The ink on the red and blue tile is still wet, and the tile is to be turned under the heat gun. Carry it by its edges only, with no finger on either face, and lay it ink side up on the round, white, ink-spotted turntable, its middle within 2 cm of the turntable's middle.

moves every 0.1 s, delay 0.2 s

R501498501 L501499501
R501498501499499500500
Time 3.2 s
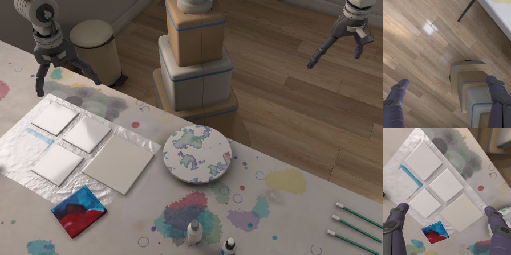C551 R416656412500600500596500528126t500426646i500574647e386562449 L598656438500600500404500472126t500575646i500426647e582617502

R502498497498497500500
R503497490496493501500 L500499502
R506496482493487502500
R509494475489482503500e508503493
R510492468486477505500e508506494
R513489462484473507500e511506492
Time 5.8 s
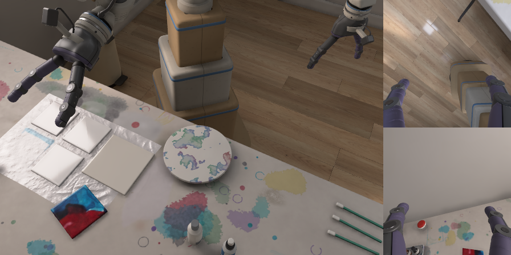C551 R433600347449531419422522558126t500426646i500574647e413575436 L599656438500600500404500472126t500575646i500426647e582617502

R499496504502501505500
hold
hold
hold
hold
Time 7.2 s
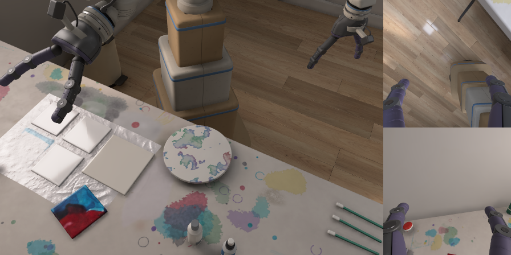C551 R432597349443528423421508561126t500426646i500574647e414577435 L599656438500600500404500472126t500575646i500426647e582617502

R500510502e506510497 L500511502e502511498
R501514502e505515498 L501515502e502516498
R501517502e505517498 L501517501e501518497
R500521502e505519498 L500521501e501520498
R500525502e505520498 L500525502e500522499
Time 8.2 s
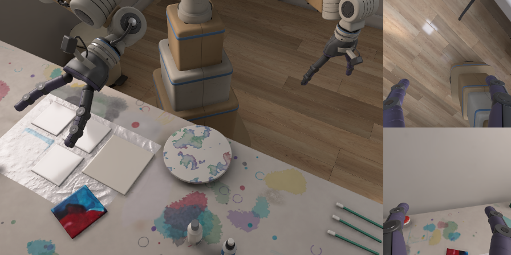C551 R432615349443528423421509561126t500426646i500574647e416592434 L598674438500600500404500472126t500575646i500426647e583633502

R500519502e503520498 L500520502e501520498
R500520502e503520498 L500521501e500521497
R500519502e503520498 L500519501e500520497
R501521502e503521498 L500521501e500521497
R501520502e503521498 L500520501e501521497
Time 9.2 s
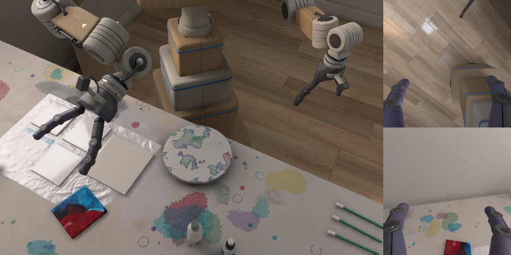C551 R432638349443528423421509561126t500426646i500574647e417615433 L599697439500600500404500472126t500575646i500426647e584656502

R500520502e503521498 L500521501e501521497
R500521502e503522498 L500522501e501522497
R500520502e503522498 L500521501e501522497
R501521502e503523498 L500521501e500522497
R500520502e503523498 L500521501e500522497
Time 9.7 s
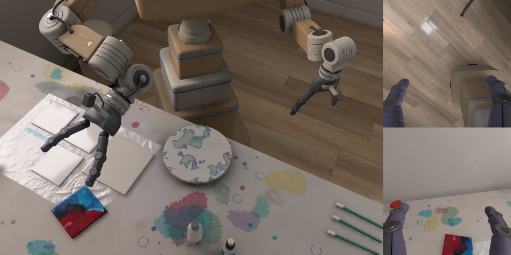C551 R432650349443528423421508561126t500426646i500574647e417627433 L598708439500600500404500472126t500575646i500426647e584669502

R500521502e503523498 L500521501e499522497
R500520502e503523497 L500521501e497523497
R501520502e503523497 L500521501e494524497
R501520502e503523497 L500521501e492524497
R500519502e502523498 L501520501e491523496
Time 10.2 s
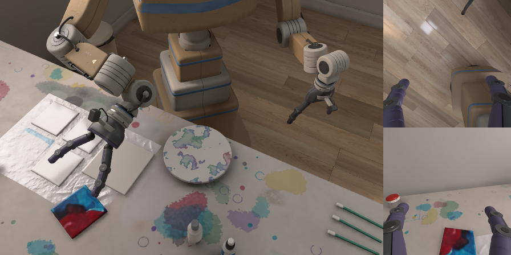C551 R432662349443528423421508561126t500426646i500574647e418640432 L598720439500600500404500472126t500575646i500426647e584681502

R500516502e502524497 L500518501e491523495
R500511502e503521498 L500514502e494519495
R500507502e503513498 L500509502e497513497
L501504501
R500499503 L500501501
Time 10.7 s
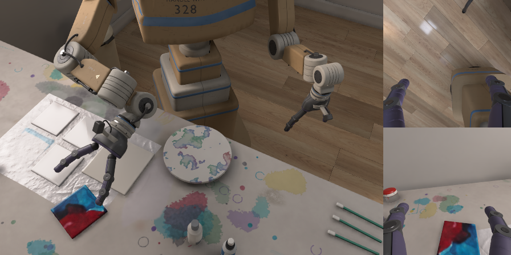C551 R432672349443528423421508561126t500426646i500574647e418653431 L598730439500600500404500472126t500575646i500426647e580694500

hold
hold
R500500502t500501500i500499500
R498503502500501500500t500505500i500495500
R495509502500502501500
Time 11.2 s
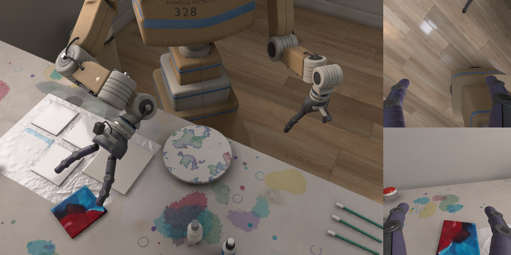C551 R432672349443528423421509561126t500426646i500574647e419654431 L598732439500600500404500472126t500575646i500426647e580695500

R490520502500504502500t500505500i500496500
R486529501501505503500t500504500i500496500
R486534501501506503500i500496500
R488536501501506503500t500503500
R492535502501505503500t500505502i500490502
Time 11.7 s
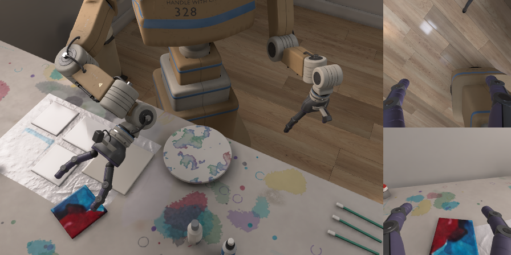C551 R428680349439527426424506565119t500432646i500568647e418653431 L599732439500600500404500472126t500575646i500426647e580695500

R495531502501504503500t500501500i500500499
R497526502501504502500t500507502i500488502
R499520501501503501500t500498499i500503499
R500513501501502501500t500498499i500504499
R500507502500501501500
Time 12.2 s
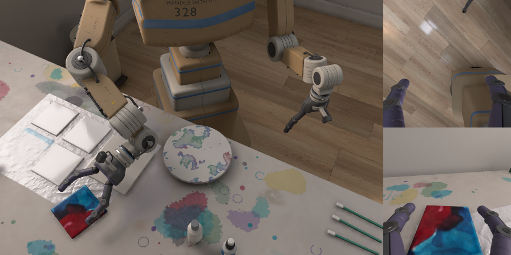C551 R423698349431524432430501572107t500437647i500561648e425655430 L599732439500600500404500472126t500575646i500426647e580695500

R501502502
hold
hold
hold
R499500501
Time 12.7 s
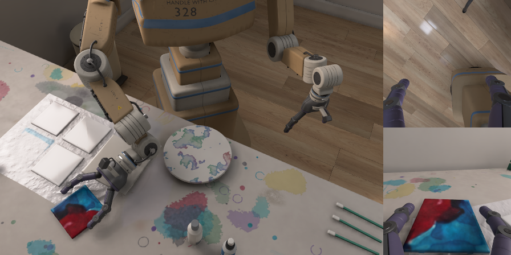C551 R423702348429523434432500573112t500435646i500564647e429657430 L599732439500600500404500472126t500575646i500426647e580695500

R499502501
R499504501
R500506501501500499500
R500506502
R500505502
R500505502
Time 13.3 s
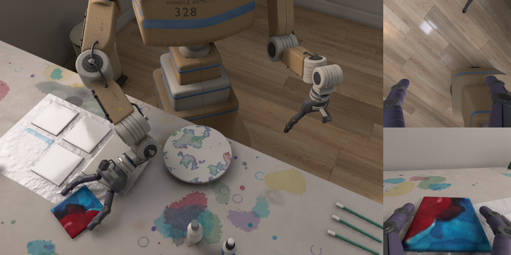C551 R423705348429524434432500573113t500435646i500564647e430657430 L599732439500600500404500472126t500575646i500426647e580695500

R500505502
hold
hold
hold
Rt500507500i500495500
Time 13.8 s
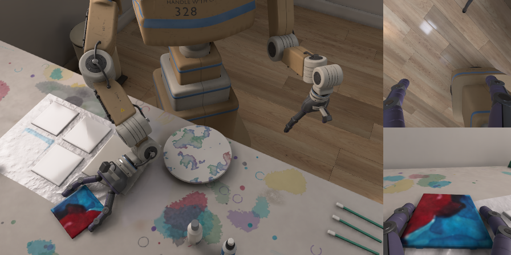C551 R423706348429524434432500573113t500435646i500564647e431658430 L599732439500600500404500472126t500575646i500426647e580695500

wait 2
Ri500493501
hold
Ri500497501
Rt500503501i500492502
Rt500511502i500480503
Rt500519502i500469502
Rt500521502i500466501
hold
Rt500518501
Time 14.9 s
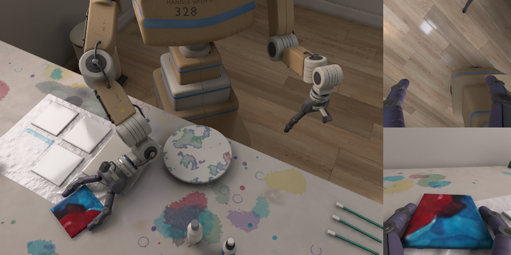C551 R423706348429524434432500573105t500440646i500561647e431658430 L599732439500600500404500472126t500575646i500426647e580695500

Rt500519501i500468500
hold
Ri500467500
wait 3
Rt500515501i500473501
Rt500512501i500478501
Rt500510501i500481502
Rt500508501i500483502
R500503501t500507501i500485502
R500502501i500486501
R500501501t500506500i500487501
R500500502
R500500502t500505501i500487502
Rt500505501i500488502
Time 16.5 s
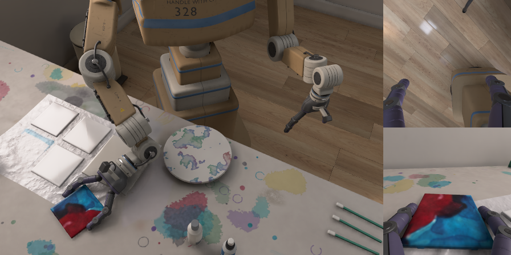C551 R423706348429524434432500573104t500441647i500561646e431658430 L599732439500600500404500472126t500575646i500426647e580695500

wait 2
R500498502
R500496502
R500494501
R500491501
R500487502
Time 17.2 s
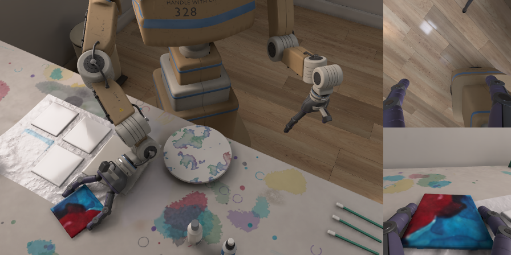C551 R423706348429525434432500573104t500440646i500561646e430658430 L599732439500600500404500472126t500575646i500426647e580695500

R500485502
R500489502
hold
hold
hold
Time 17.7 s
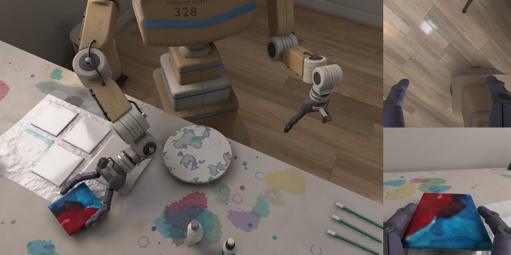C551 R423701348429525434432500573104t500440646i500560647e429656430 L599732439500600500404500472126t500575646i500426647e580695500

R502496502500498501500
R505494503499495501500
R509491504499492500500
R514489505500490500500
R520488507500488500500
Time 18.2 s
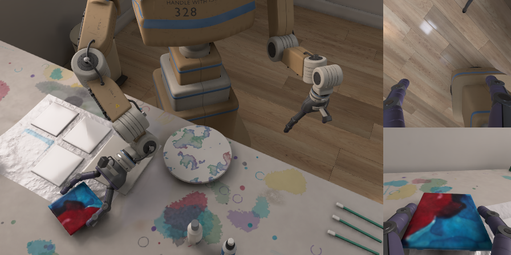C551 R424700348431524432430500571104t500440646i500560647e427656430 L599732439500600500404500472126t500575646i500426647e580695500

R526488509500486500500
R533488512500485500500
R539488515500483500500
R543489517500482500500
R544491518500482500500
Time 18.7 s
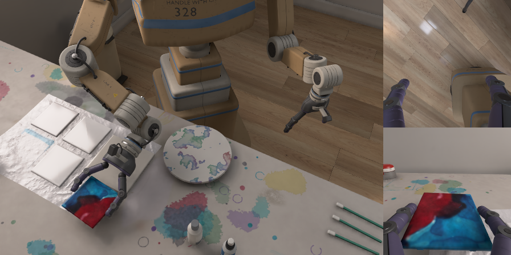C551 R435696351448524418415500553104t500440646i500560647e420653430 L598732439500600500404500472126t500575646i500426647e580695500

R545492519500483500500
R545494521500483500500
R546495522499483500500
R544496522499484500500
R543497523500484500500
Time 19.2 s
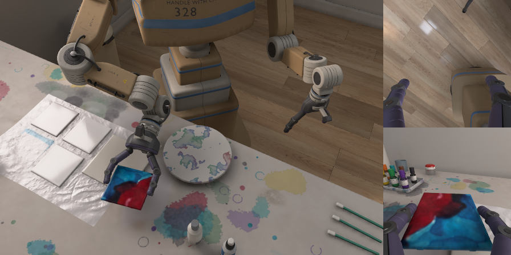C551 R459692360477524406403500524104t500440646i500560647e420651430 L599732439500600500404500472126t500575646i500426647e580695500

R543499525500484500500
R542500527500485500500
R541501528500485500500
R538503530500485500500
R534504530500486500500
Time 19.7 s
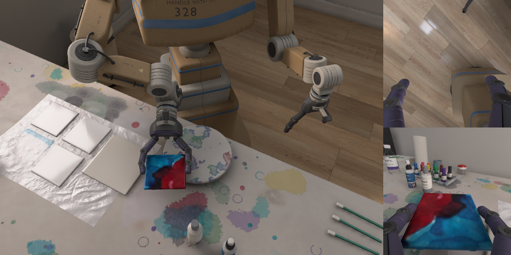C551 R482692371504523403400500496104t500440646i500560647e428647427 L599732439500600500404500472126t500575646i500426647e580695500

R526505528500489500500
R519505526500491500500
R512506524500492500500
R508505520500494500500
R504503514500496500500
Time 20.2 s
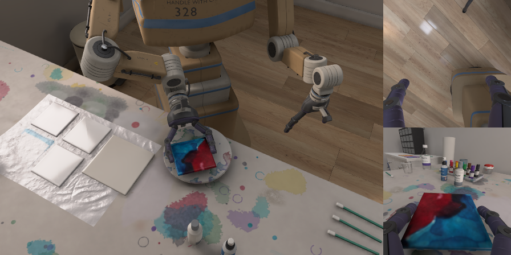C551 R498695385525523406403500474104t500440646i500560647e437644427 L599732439500600500404500472126t500575646i500426647e580695500

R501502509500497500500
R500500505
hold
hold
hold
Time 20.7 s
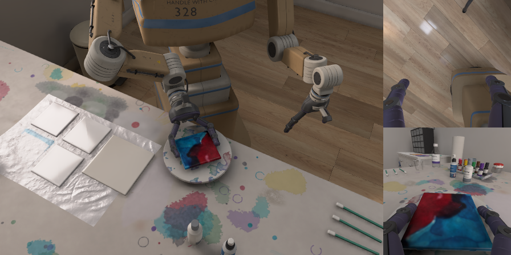C551 R500697392532523408406500467104t500440646i500560647e440644427 L599732439500600500404500472126t500575646i500426647e580695500

hold
hold
R499498501
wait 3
R500499502
R499501502
R499503501
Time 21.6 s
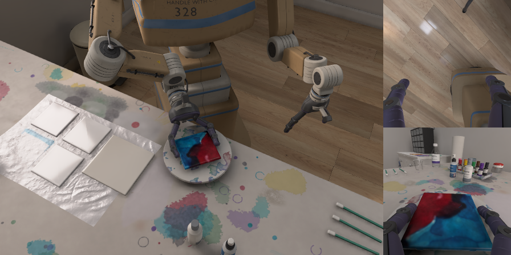C551 R500698392532523408406500467104t500440646i500560647e440644427 L599732439500600500404500472126t500575646i500426647e580695500

R500504501
R500505501
R500504502
R500498502
hold
